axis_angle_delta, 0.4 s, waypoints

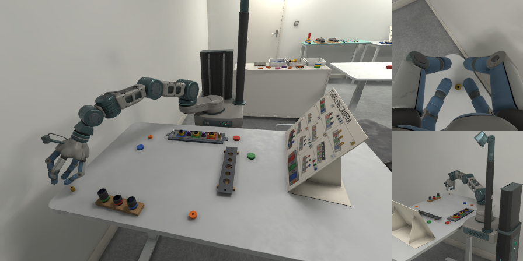R 791 -462 84, 58 -36 -73, -82 -32 -48, 36, tips 0 -27 157, 27 0 157, 0 28 157, -28 0 157. Base. Camera 1165 189 568, -82 -23 -52, -23 97 -7

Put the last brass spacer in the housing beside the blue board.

position: -0.7 0.3 -5.5; rotation: -0.69 0.34 0.64 0.1; gripper: 3.6; thumb: 0.0 -0.1 0.0; index: 0.0 0.0 0.0; middle: 0.0 0.0 0.0; ring: 0.0 0.0 0.0
base: 0.0 0.0 0.0
